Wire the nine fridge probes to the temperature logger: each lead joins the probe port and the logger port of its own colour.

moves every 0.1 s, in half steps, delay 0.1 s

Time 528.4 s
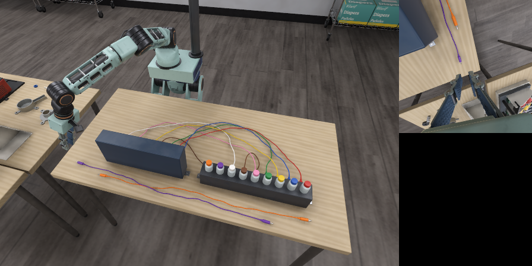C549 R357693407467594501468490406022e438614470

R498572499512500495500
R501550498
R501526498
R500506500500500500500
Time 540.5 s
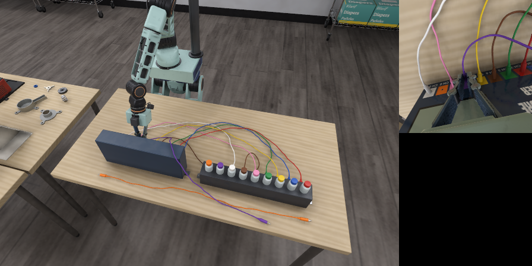C549 R428716425492596474596500474010e466583492

R494498479
R494498473
R493498468
R493498470
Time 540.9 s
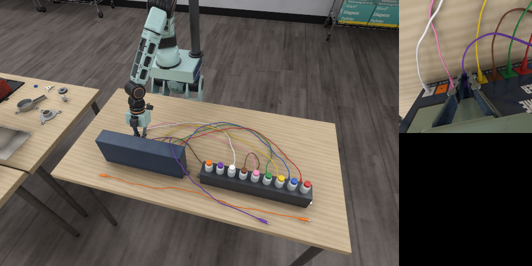C549 R428716423493597475596500474010e467585490

hold
R497498489
R501496498
R501496503
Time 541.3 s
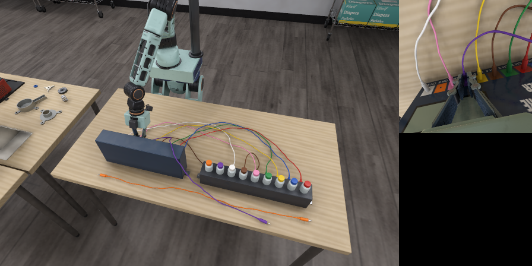C549 R427716422493597475596500474010e467585490

R501496503
hold
R501496503
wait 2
R501496503500500500511
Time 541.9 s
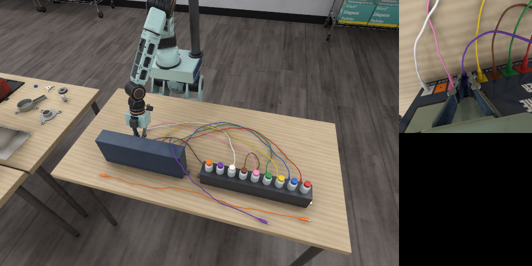C549 R427716422492596473596501474010e466584491

hold
hold
hold
R501494504500498500500
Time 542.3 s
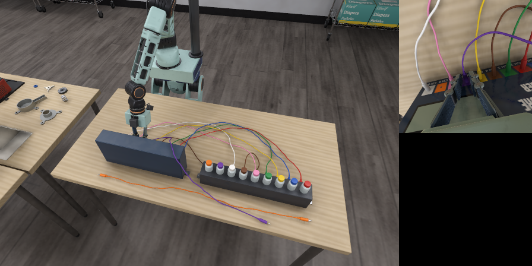C549 R427716423492596473596501474022e466584491

R503478509500494500500
R506456514499486502500
R507438519501476504500
R507426517501468504500
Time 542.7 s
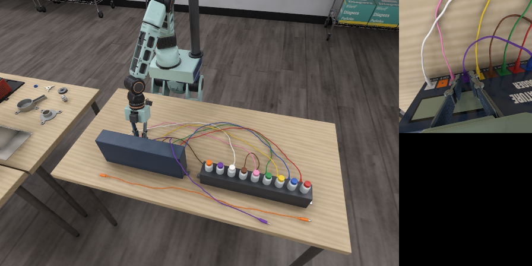C549 R428709425493596472598501481022e466580495

R505418512501464504500
R504414508500462506500
R503412503500462506500
R500416494500462506500
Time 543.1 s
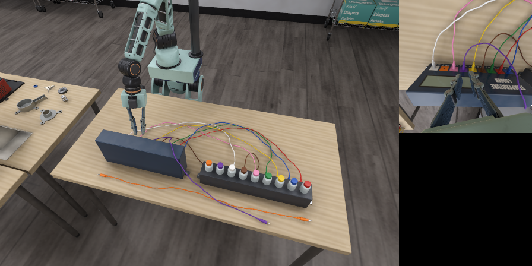C549 R429691427497595470599506509022e463571508

R495420477499462504500
R488438458499462504500
R482464438498462506500e489518461
R479488422496464505500e488532439
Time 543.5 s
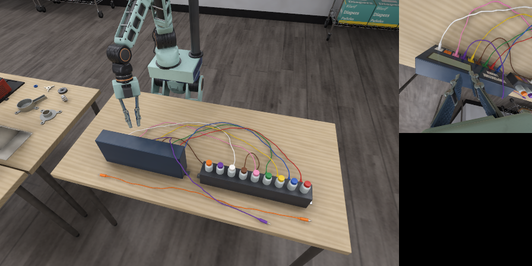C549 R428675421502595469592510537022e459568514

R478500416497462503500e478540430
R475504419495462503500
R475506419494464505500
R476506417494464505500
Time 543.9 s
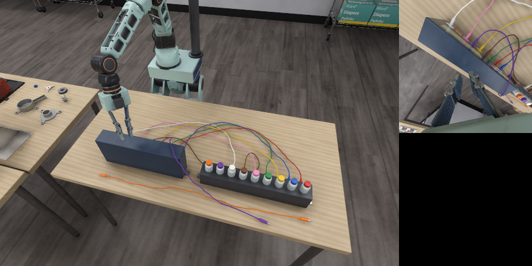C549 R423675403508595469578513561022e455576500

R478506417493462502500
R476506423493462502500
R476504430493462502500
R483504442493468502500
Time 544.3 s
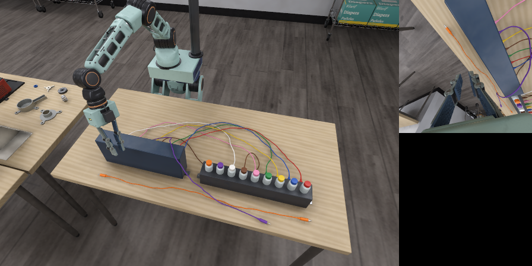C549 R417676386515594470556517581022e445589486

R487502456494478500500
R492500472496486501500
R496500486
hold
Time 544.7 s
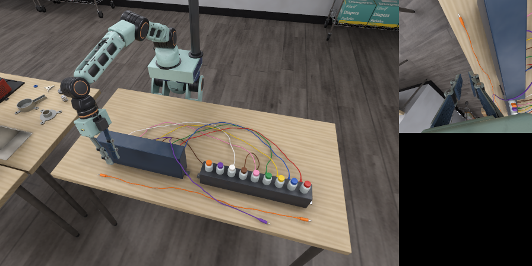C549 R415677378520593470543519588022e437600478

hold
R500500500498500499500
hold
hold
